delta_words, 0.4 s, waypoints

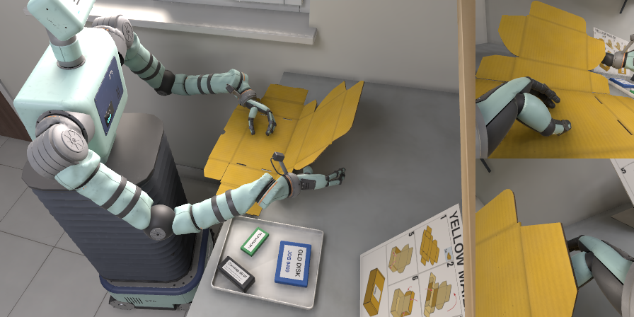R 157 866 697, 44 31 85, 88 4 -47, 81, tips 12 -4 104, 18 89 104, 4 89 105. L -14 933 910, -11 49 -86, -98 6 16, 34, tips 12 -16 104, 18 -63 105, 3 -62 105. Base. Camera 952, -7 76 65, 100 9 0

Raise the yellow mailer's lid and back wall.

R left 50 up 47 away 21 tipaway 2 ccw 3 tipright 2t503498499i500499500m500500500 L right 1 down 9 near 1 tipleft 1 open 8t500500500i500500500m495483503 B500500500
